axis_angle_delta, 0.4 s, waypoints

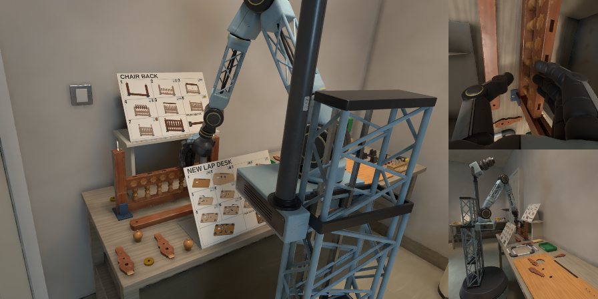R 530 272 914, 27 23 -93, 93 19 32, 38, tips 0 -32 176, 30 30 178, 0 29 178, -30 43 180. Base. Camera -628 640 1469, 85 -38 -35, -39 -92 6

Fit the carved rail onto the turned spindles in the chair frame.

position: -1.6 -2.1 -1.0; rotation: 0.31 0.88 -0.35 0.7; gripper: 3.7; thumb: 0.0 0.0 0.0; index: 0.0 0.0 0.0; middle: 0.0 0.0 0.0; ring: 0.0 -2.8 -0.6
base: 0.0 0.0 0.1
